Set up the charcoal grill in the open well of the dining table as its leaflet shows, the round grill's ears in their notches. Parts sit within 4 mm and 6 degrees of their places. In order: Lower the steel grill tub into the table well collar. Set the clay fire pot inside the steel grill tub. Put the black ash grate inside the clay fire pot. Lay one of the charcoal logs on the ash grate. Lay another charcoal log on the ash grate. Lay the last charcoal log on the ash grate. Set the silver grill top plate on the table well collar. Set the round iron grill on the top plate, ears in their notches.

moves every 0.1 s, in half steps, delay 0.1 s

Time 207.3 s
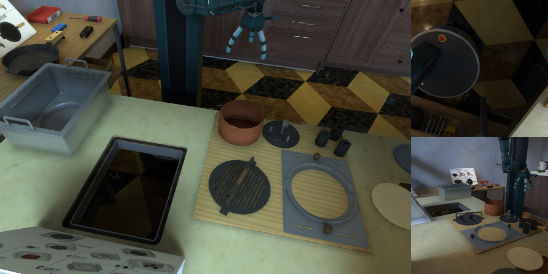C547 R553630504500600500470500405148t500416653i573542653m427542653e491591518

hold
R499498492500504500500
R497496476498512499500
R492494455498520499500
R488494438498528499500
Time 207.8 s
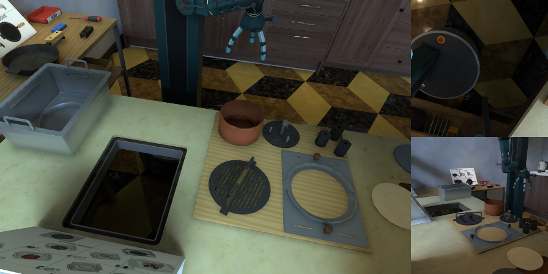C547 R552629501500600499465500406148t500416653i573542653m427542653e491591517

R486492426497532498500
R482490421494536498500
R475488421494536498500
R472488422497538498500
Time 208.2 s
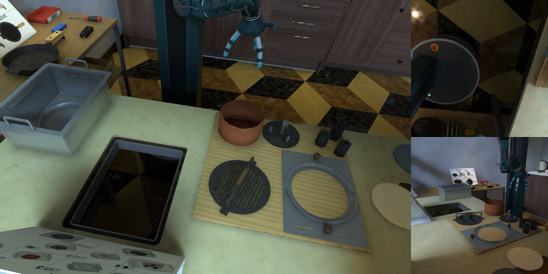C547 R549628485501600497443498418148t500416653i573542653m427542653e489591512

R466488423497538498500
R464490423497536498500
R460488425496536499500
R457488426496536499500
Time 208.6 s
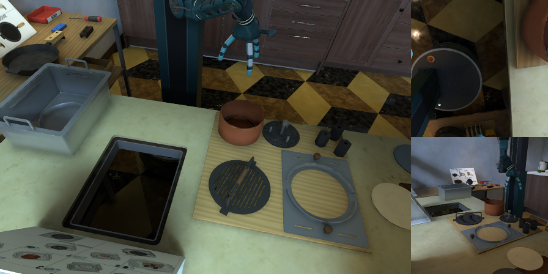C547 R541625469502600495423498437148t500416653i573542653m427542653e486590507

R453488428496536499500
R447488429497536498500
R443486431497536498500
R440486433496538499500
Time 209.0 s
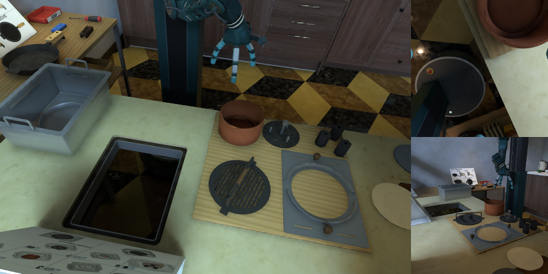C547 R530623453501600492408498460148t500416653i573542653m427542653e482590503

R436488438496538499500
R432488440497536498500
R428486442497536498500
R424486444496536499500
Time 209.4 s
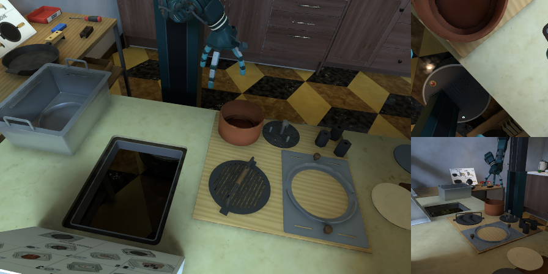C547 R516620439501599490401499486148t500416653i573542653m427542653e477589499

R421486449497536500500
R417486454498538499500
R415486457498538499500
R412488462497536500500
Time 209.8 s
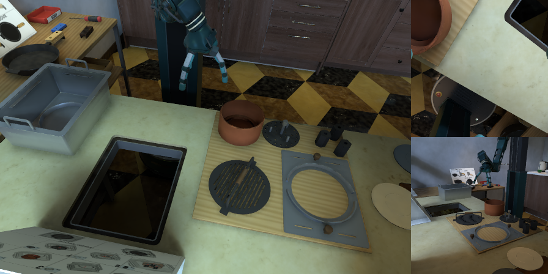C547 R499617429499599489401500514148t500416653i573542653m427542653e471589496

R409486466497536500500
R406486470498536499500
R404486476498536499500
R402488483498536499500
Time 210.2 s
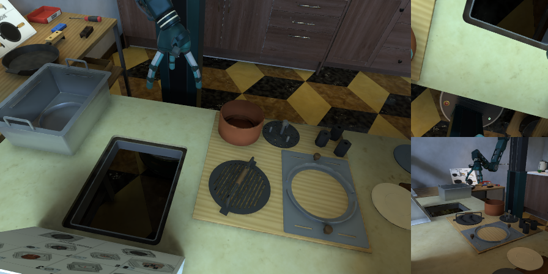C547 R479614422497599488408502540148t500416653i573542653m427542653e464588494

R400488486500538500500
R399486490500538500500
R399486497500536500500
R397486504500536500500
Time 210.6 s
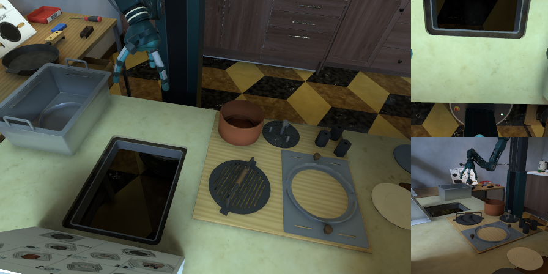C547 R457611419495599489423503564148t500416653i573542653m427542653e457588493

R398488509500538500500
R399488515500538500500
R399488522501536498500
R398488526501536498500
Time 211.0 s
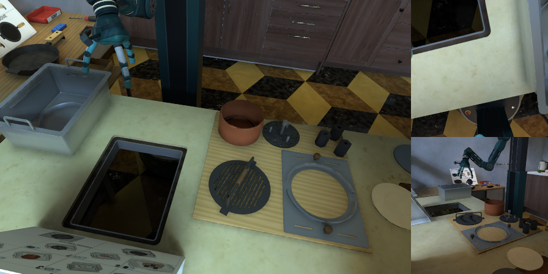C547 R435608422493599491444503582148t500416653i573542653m427542653e449587494

R399488532501536498500
R403488537501536498500
R406488544501538498500
R408488548501538498500
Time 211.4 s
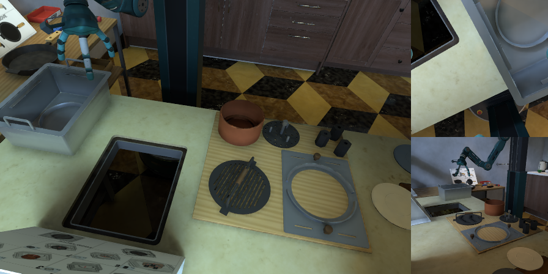C547 R414606429493600494468504595148t500416653i573542653m427542653e441586496

R412488553501536498500
R415488558504536498500
R417488562504536498500
R421490564501536498500
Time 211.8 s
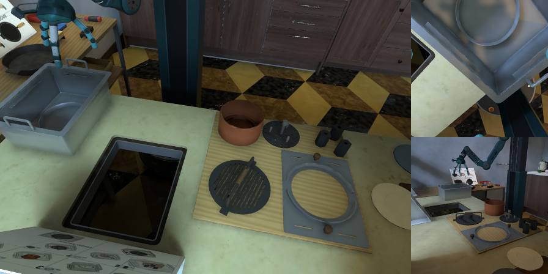C547 R395603441494600497495503600148t500416653i573542653m427542653e433586500

R424490569501536498500
R429490573502536497500
R433488578502538497500
R438488581502538497500
